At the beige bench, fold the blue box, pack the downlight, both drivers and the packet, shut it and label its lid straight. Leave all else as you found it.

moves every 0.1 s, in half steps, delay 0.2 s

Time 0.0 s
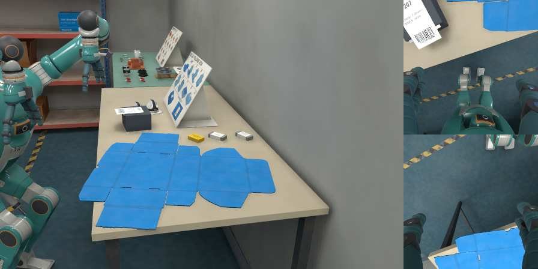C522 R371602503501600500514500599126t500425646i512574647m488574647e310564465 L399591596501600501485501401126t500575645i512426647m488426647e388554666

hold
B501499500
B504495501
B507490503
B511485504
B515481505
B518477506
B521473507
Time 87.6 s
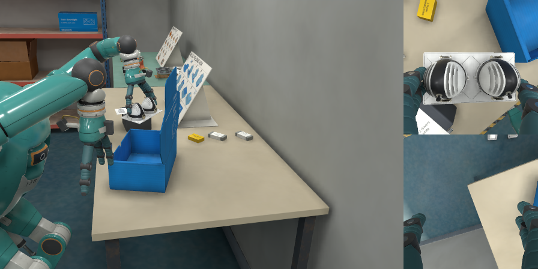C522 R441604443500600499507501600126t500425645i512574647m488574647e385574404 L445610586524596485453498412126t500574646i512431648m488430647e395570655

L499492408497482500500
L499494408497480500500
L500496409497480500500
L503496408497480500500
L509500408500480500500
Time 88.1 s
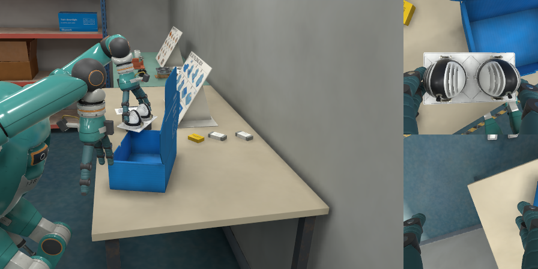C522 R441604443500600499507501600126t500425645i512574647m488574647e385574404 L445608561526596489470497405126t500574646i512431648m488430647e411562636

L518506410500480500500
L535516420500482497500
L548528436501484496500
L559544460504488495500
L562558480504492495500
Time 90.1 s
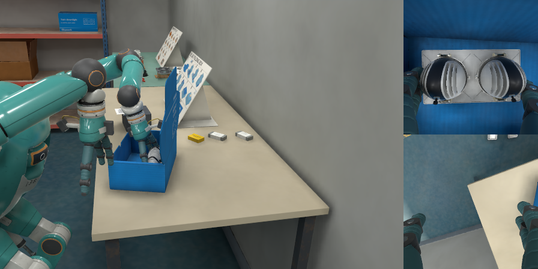C522 R441604443500600499507501600126t500425645i512574647m488574647e385574404 L463640533531595497493499400126t500579643i512426646m488426646e431571607

Li500494496m500494497
Lt500501500i500497499m500498499
Lt500499501
hold
Li500501500
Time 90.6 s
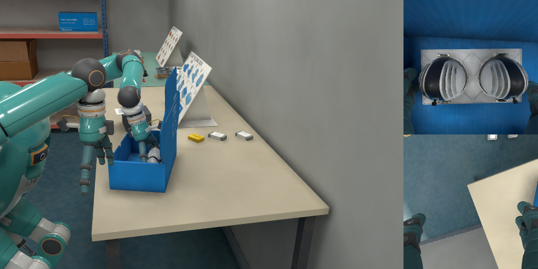C522 R441604443500600499507501600126t500425645i512574647m488574647e385574404 L463640534531595498493500400126t500585640i512418642m488418642e431571607

hold
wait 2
L500448500
L497398498500498500500
L481382495499494502500e473442499
L464392494496486502500t500496503i500503502m500505503e471442495
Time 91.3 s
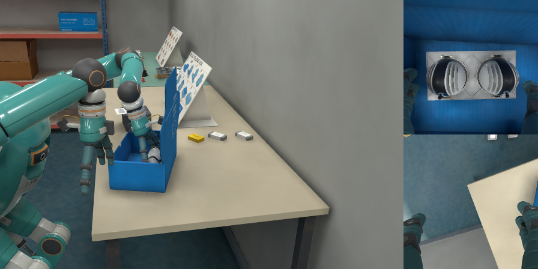C522 R441604444500600499507501600126t500425645i512574647m488574647e385574404 L462626533531595498494500400126t500583641i512419642m488418642e429567607

L434412497493472502500t500488505i500511505m500513505e475456503
L415436507489460504500t500487504m500513504e482476514
L432468548488454506500t500490502i500510503m500511502
L461496589487454507500i500511501m500512501
L493516612488460506500t500499500i500512500m500512500
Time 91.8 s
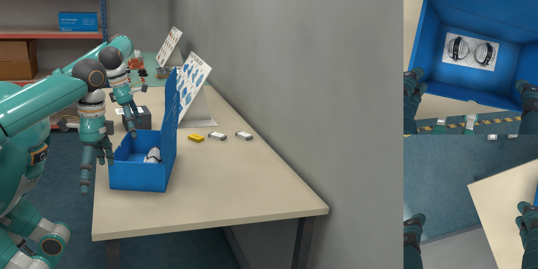C522 R441604443500600500507500600126t500425645i512574647m488574647e385574404 L445608539529596498526490404121t500570645i512430647m488433647e422557612

L517526615491470505500t500498500i500511500m500511500
L531528613495474506500t500491500i500511500m500511500e457534596
L539530612496478505500t500489500i500511500m500510500e454534584
L546530607496480505500t500489500i500504500m500504500e458534569
L555532604497480508500t500491500i500504500m500504500e464532556
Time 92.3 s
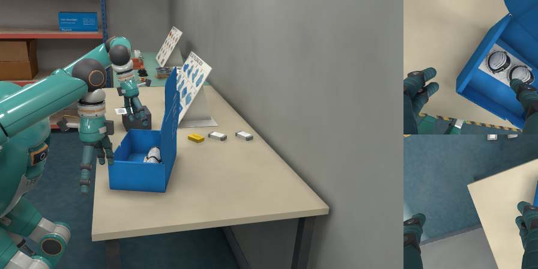C522 R441604443500600500507500600126t500425645i512574647m488574647e385574404 L450614567525597498549485414097t500562646i512447647m488449647e411565639

L563530598497480508500t500492500i500504500
L571530591498482509500t500499500i500502500m500502500
L584530581500482510500t500493501i500509500m500509500
L595528564499482512500t500497500i500501500m500501500
L604522539500484513500t500497500i500502500m500502500
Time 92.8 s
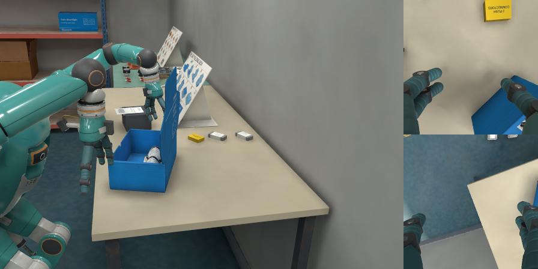C522 R441604444500600499507501600126t500425645i512574647m488574647e385574404 L470623595516599499567488426079t500551646i512454647m488455647e407573648

L609518514502488514500t500499499i500498500m500496500e575506424
L601520495503492515500
L589524484502494514500
L569524480501496511500i500499500
L537514486502498504500
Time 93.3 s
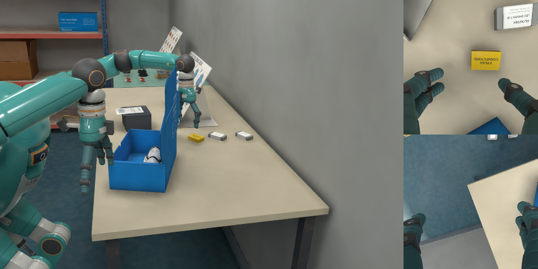C522 R441604443500600499507501600126t500425645i512574647m488574647e385574404 L494629598502600499574498433078t500549645i512453647m488453647e425577628

hold
hold
hold
hold
hold
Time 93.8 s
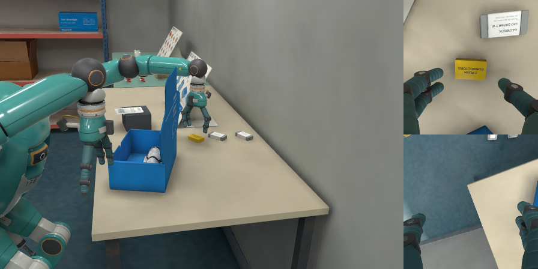C522 R441604444500600499507501600126t500425645i512574647m488574647e385574404 L498631596500600500575500433079t500549645i512453647m488452647e429579622

L501498498
hold
hold
hold
L499520502
L499542504
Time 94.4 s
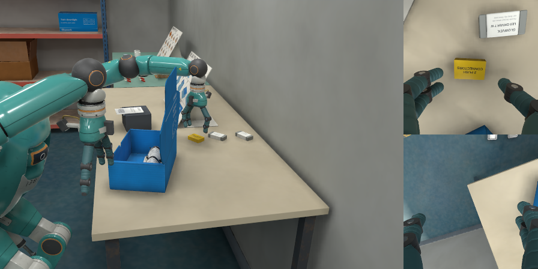C522 R441604443500600499507501600126t500425645i512574647m488574647e385574404 L499630596500600500575500433079t500549645i512453647m488452647e429579621

L499554504
L499550502
L500530500
hold
hold
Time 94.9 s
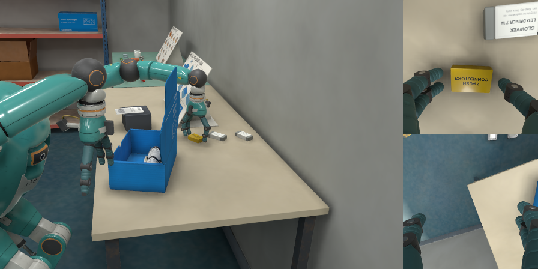C522 R441604443500600499507501600126t500425645i512574647m488574647e385574404 L499642597500600500575500433079t500549645i512453647m488452647e429584624

Lt500496500i500504500m500504500
Lt500495500
Li500504500m500505500
Lt500497500i500505500m500505500
Lt500496500i500505500m500505500
Lt500495500i500505500m500505500
Lt500495500i500505500m500505500
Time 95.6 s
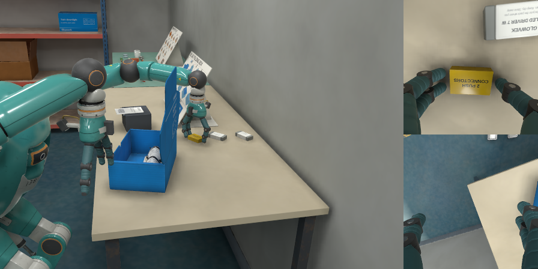C522 R441604443500600499507501600126t500425645i512574647m488574647e385574404 L499642597500600500575500433068t500544645i512458647m488458647e429584624

Lt500495500i500505500m500505500
Lt500495500i500505500m500505500
Lt500495500i500505500m500505500
Lt500499500i500501500m500501500
Lt500496499i500503499m500503499
Lt500493499i500506499m500505499
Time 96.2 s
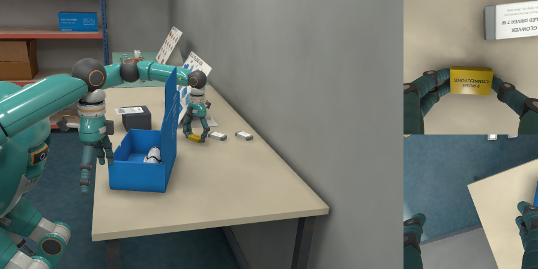C522 R441604443500600499507501600126t500425645i512574647m488574647e385574404 L499642597500600500575500433054t500536645i512465647m488465647e429584624

Lt500490499i500507499m500507499
Lt500491499
Lt500490499i500508499m500508499
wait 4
L499500502
hold
hold
hold
L500488500
L494472501500502500500
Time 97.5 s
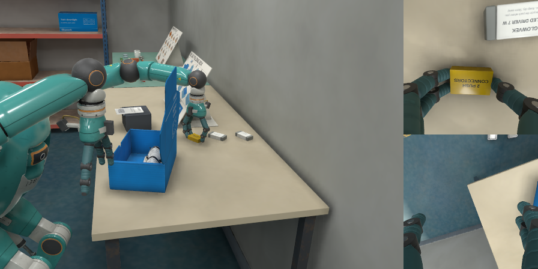C522 R441604443500600499507501600126t500425645i512574647m488574647e385574404 L498641597500600500575500433053t500536646i512465647m488465647e429584624

L466458498500508500500
L431450497500516500500
L408454494500520500500
L400462488499524502500e447472560
L401464481499526502500e452474549
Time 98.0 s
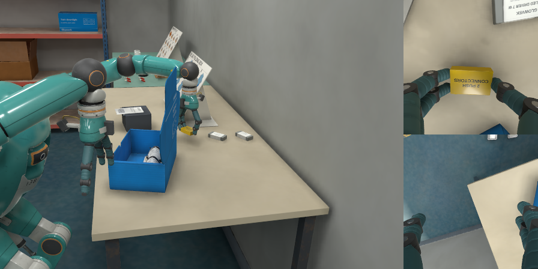C522 R441604444500600499507500600126t500425645i512574647m488574647e385574404 L486631596501600501567500426053t500536646i512465647m488465647e422578634

L405460471499528502500e459476536
L414454458499530502500
L422450444499532502500
L433450430500534503500
L448452421500532503500
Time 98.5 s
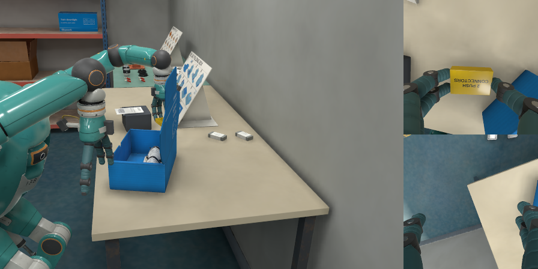C522 R441604444500600499507501600126t500425645i512574647m488574647e385574404 L461620587501600500545499411053t500536646i512465647m488465647e412571642

L456458410499532502500e523468452
L465466406499532502500
L471476401500534500500
L476486397500532500500
L480506396499530502500
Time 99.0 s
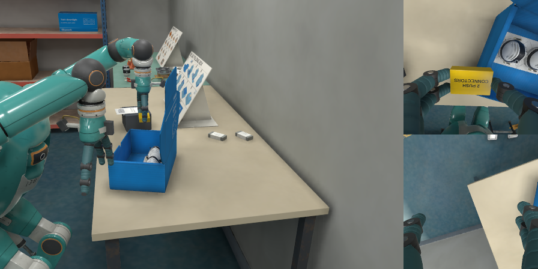C522 R441604443500600499507501600126t500425645i512574647m488574647e385574404 L450609562500600500515500401053t500536646i512465647m488465647e419564629

L484530404499528502500e534500428
L491562434500520500500
L494590465498510499500
L497606488497504500500
L498604496
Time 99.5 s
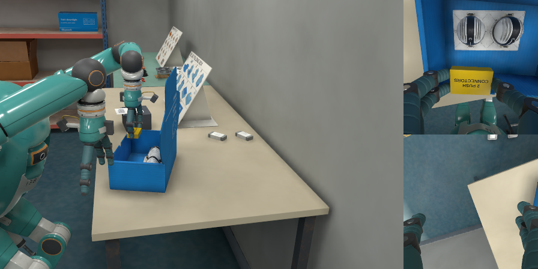C522 R441604443500600499507501600126t500425645i512574647m488574647e385574404 L446621541500600501494501400053t500536646i512465647m488465647e428567613

L498578499e512532501
L500548500e506516499
L502526501
L499514502t500493498i500506499m500505499
L499508502t500498500i500502500m500502500
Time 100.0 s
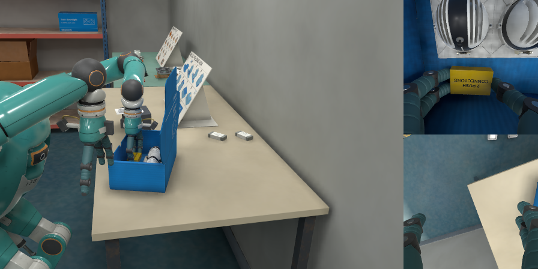C522 R441604443500600499507501600126t500425645i512574647m488574647e385574404 L446640541500600500493500400053t500536646i512465647m488465647e431575613

L500502500t500501500i500499500m500499500
Lt500502500i500498500m500498500
Lt500503500i500496500m500496500
Lt500504500i500496500m500496500
Lt500504500i500496500m500496500
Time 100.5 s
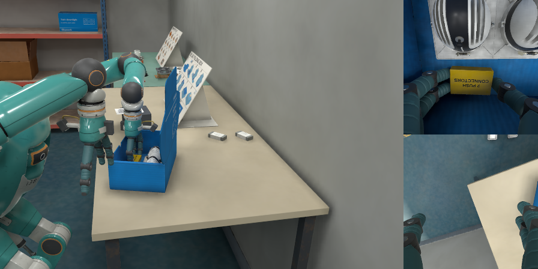C522 R441604443500600499507501600126t500425645i512574647m488574647e385574404 L446641541500600500493500400058t500539646i512463647m488463647e431575613

hold
Lt500501500
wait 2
L500448500
L502398501
L502378501e478444496
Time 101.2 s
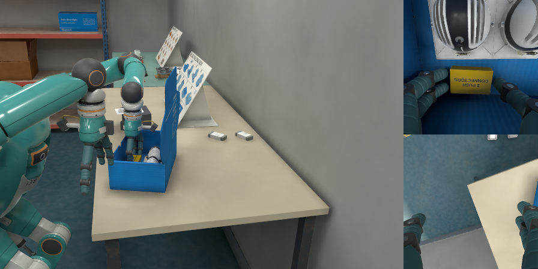C522 R441604444500600499507501600126t500425645i512574647m488574647e385574404 L446637541500600500493500400065t500542646i512460647m488460647e430574613

L499384507
L493402538
L488430574
L482460603
L481486615e447506596
